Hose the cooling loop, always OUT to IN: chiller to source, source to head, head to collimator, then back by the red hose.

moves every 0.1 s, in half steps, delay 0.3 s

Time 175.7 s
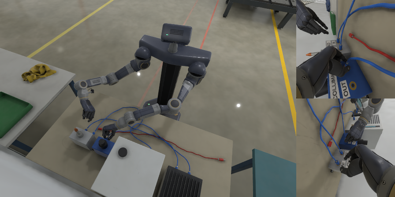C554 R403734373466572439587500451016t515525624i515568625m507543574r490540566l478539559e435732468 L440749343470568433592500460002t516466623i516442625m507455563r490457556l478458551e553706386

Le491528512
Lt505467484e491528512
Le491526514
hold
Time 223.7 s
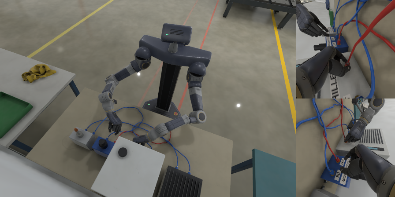C554 R453734349471572437591500459016t515525624i515569625m506543574r490540566l479539560e436729458 L491748323471569434592500460002t518466624i516442625m507455562r490457555l478458551e597725377

R505490524504502499500 L502500502t500501500i500499500
R505486526505504497500 Lt500502500i500498500
R504478529507506495500 L500500500t500503500i499497500
R503474533511506494500 L502498500t500503500i499496500
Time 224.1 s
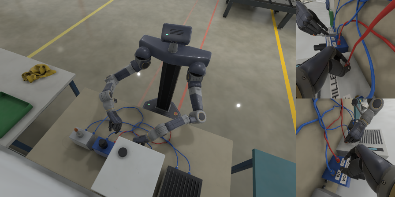C554 R453733353471573438591500458016t515525624i515569625m506543574r490540566l479539560e435729460 L491748323471570434592500460004t518467624i516441626m507455562r490457555l478458551e597725377

R501472535511508494500 L503488505t499507500i499492500m500502504r500502504l500501504
R501474535511508494500e486474509 L503480507502500500500t498506500m500501504r500501503l500501503
R503476535511508494500 L505464513t498504501m500500506r500502507l501502506e504480493
R502478537511508494500 L510450521504498499500m500500504r500501504l501501503e506470489
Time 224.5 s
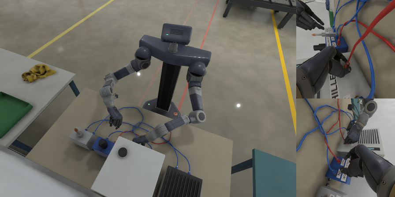C554 R453728360471578445588500453016t515525624i515569625m506543574r490540566l479539560e433726462 L491748324471570434592500460011t517471624i515436626m507455563r490458556l478459551e597725377

R502480537512508492500 L518438530509496496500t499499500m500502505e509464488
R500482537512508492500 L526430540513494495500m500502504r500500502l500500502e513460488
R502482537510508494500 L536432553518490494500m500500505r500500502e521458490
R502484537510508494500 L546440563520488492500m500500502
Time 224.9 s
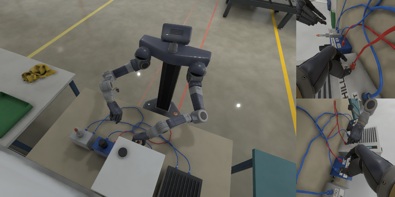C554 R454724368472584454585500448016t515525624i515569625m506543574r490540566l479539560e431721464 L493738328473573437592500461016t515475625i515431626m507456569r490460562l478461556e599719375

R503488533510506494500 L553450569522486492500m500499502r500500502l501500502
R502490527509506496500 L554460571524486493500r500500502
R502492521507504497500 L548472563522488494500
R501494516505504497500 L540480554517490496500e524482501
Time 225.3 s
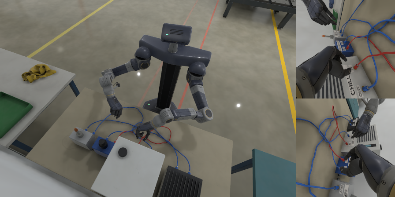C554 R454721376474589462582500443016t515525624i515569625m506543574r490540566l479539560e429719467 L503725341482582446595500470015t515474624i515431626m507457573r490460564l478461558e605711373

R502496511 L530486541513492497500
R503496507 L524490532509494496500
L516494522507496497500
L510496512
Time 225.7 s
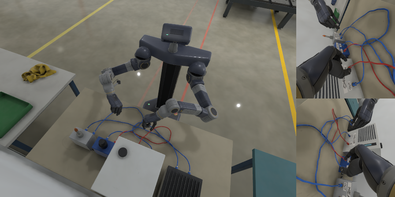C554 R454720379474590466580500440016t515525624i515569625m506543574r490540566l479539560e429718469 L512720353489589456597501477015t515474624i515431626m507457574r490460566l479461559e611708374

L505498505502498500500
hold
hold
hold
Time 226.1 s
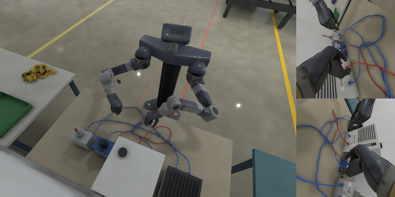C554 R454719380474590466580500440016t515525624i515569625m506543574r490540566l479539560e429718469 L514720356491591459598501480015t515474624i515431626m507457574r490460566l479461559e612707374

hold
hold
hold
hold
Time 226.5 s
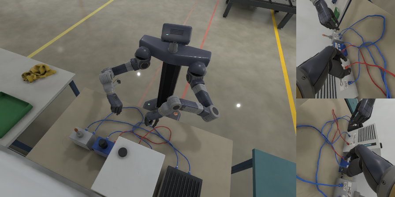C554 R454719380474590466580500440016t515525624i515569625m506543574r490540566l479539560e429718469 L514720356491591459598501480015t515474624i515431626m507457574r490460566l479461559e612707374

hold
hold
hold
hold
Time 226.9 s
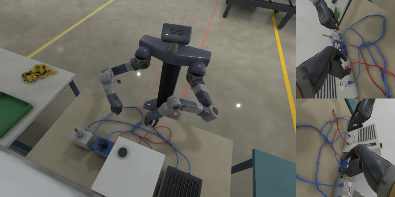C554 R454719380474590466580500440016t515525624i515569625m506543574r490540566l479539560e429718469 L514720356491591459598501480015t515474624i515431626m507457574r490460566l479461559e612707374

done
